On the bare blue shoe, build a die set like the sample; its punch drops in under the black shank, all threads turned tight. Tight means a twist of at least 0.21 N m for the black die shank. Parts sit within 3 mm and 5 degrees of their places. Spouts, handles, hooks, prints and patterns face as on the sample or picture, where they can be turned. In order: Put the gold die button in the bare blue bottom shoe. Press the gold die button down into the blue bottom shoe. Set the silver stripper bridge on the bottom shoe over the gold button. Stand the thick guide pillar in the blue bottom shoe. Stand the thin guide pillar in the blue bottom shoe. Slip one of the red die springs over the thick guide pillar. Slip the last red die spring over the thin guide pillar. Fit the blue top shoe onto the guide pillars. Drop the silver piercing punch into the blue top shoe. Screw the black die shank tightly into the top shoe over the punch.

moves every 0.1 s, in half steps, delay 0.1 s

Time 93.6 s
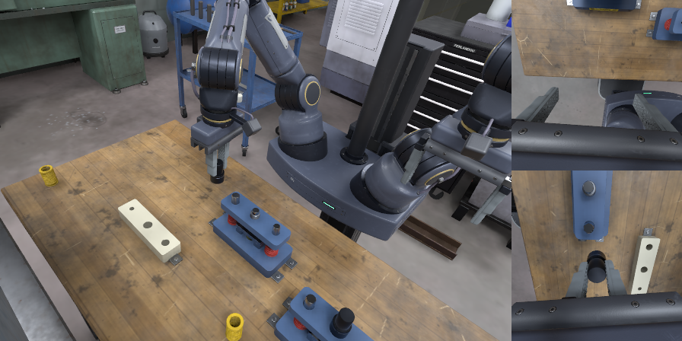C540 R490611385500600500442500418024e493536463 L584586344500600500432500573110e649529386

R582472442499466498500
R580494446498468501500
R563520458498472501500
R533542478500480500500
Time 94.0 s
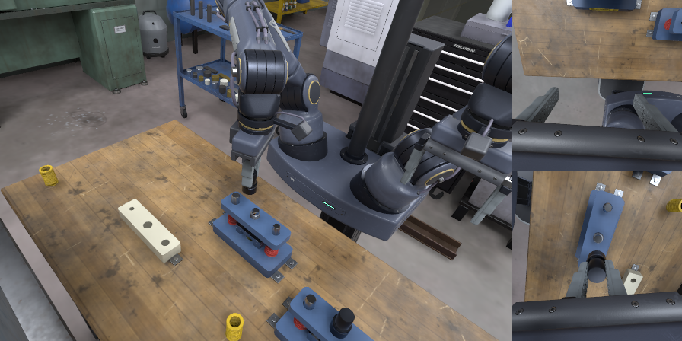C540 R509609371500600500466500406024e495539448 L584586343500600500432500573110e649529386

R510542494499490498500
R499520503
hold
hold
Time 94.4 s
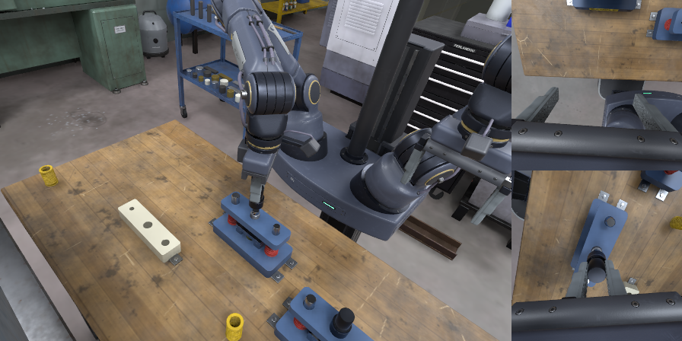C540 R510615370500600499471500404024e494540446 L584586343500600500432500573110e649529386

R501498502
R501502502
R503510501
R503516501
R501518502
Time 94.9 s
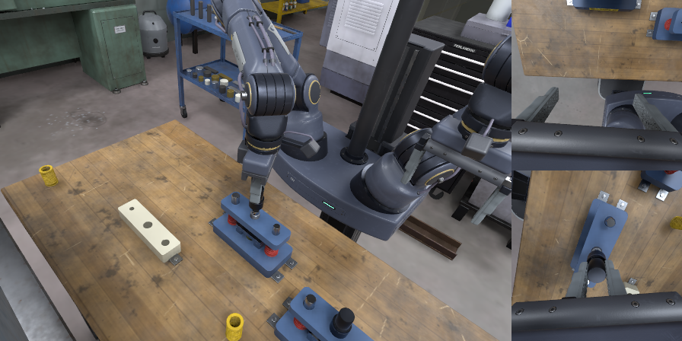C540 R510616370500600499471499404024e493541446 L584586344500600500432500573110e650529386

R500516504
R500516504
R499516503
R501516502
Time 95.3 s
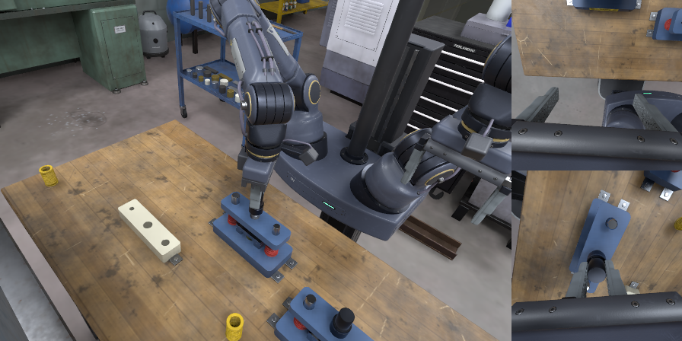C540 R510620370500600499471499404024e493542445 L584586343500600500432500573110e649529386

R501512502500498500500
hold
hold
hold
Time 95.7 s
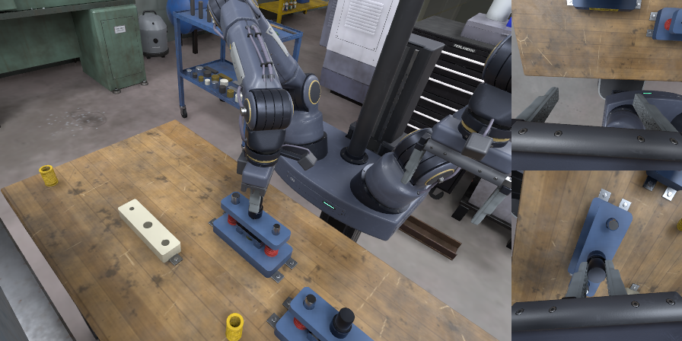C540 R510622370500600499471500404024e492542444 L584586344500600500432500573110e649529386

R502504503500546500500
R502504503500592500500
R502504503500610500500
R502504503500612500500e522486498
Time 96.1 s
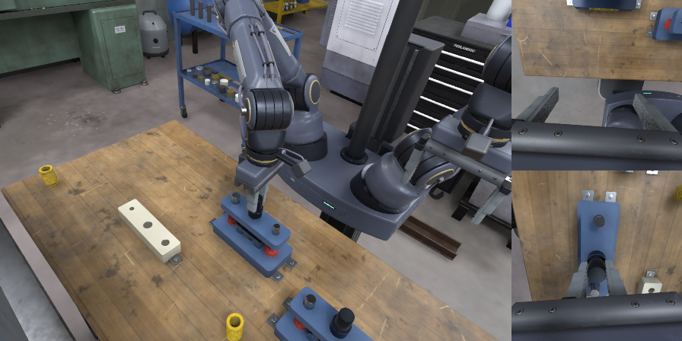C540 R510622370500600499426500432024e496539444 L584586344500600500432500573110e649529386

R502504503500612500500
R502504503500614500500
R502504503500614500500
R502504503500614500500
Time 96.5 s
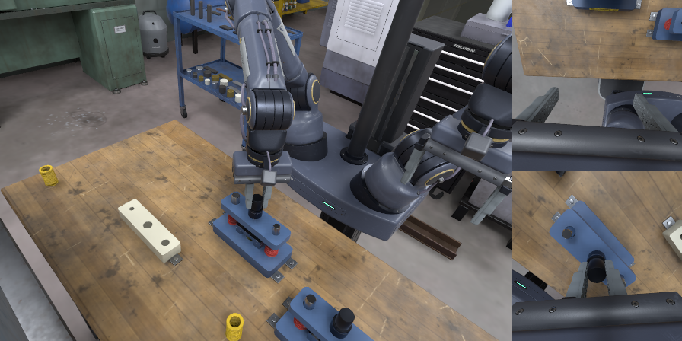C540 R510622370499600500400499499024e500537444 L584586344500600500432500573110e649529386

R502504503500612500500
R502504503500614500500
R502504503500614500500
R502504503500614500500
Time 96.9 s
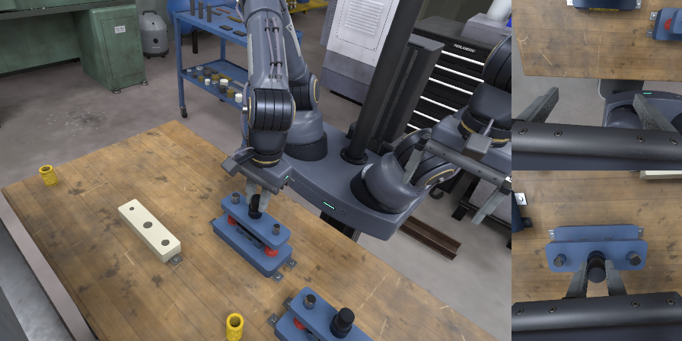C540 R510622370499600500439499580024e508533442 L584586343500600500432500573110e649529386

R502502503500614500500e521492492
R502502503499612498500
R502502503499612498500
R501502502500612500500
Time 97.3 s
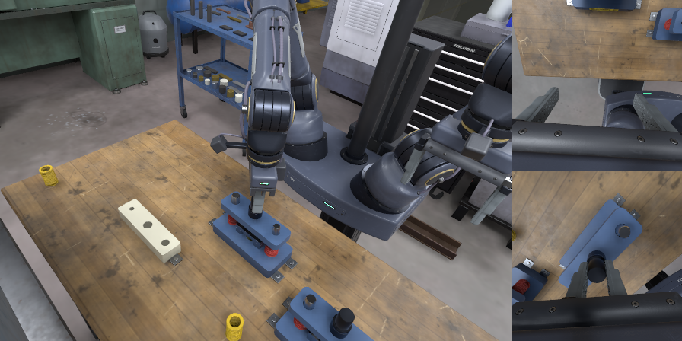C540 R511622370500600501519499598024e514531441 L584586343500600500432500573110e649529386

R501500502499612498500
R501500502499612498500
R501500502499614498500
R501500502499612498500
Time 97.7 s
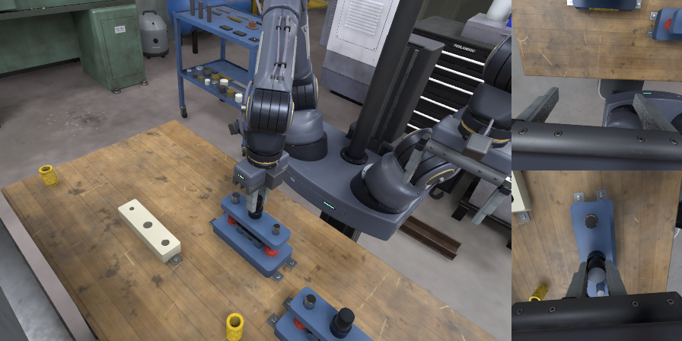C540 R510623370500600501579499561024e519530440 L584586343500600500432500573110e649529386

R501498502499606498500
R501500502500596500500e544496488
R501498502500570500500e547496486
R501498502500530500500
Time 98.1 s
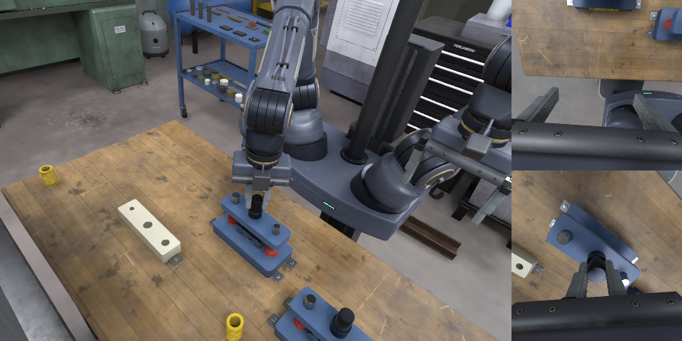C540 R510623370500600501600500491024e526528438 L584586343500600500432500573110e649529386

hold
hold
R501500502500500500510
R501500502500500500509
hold
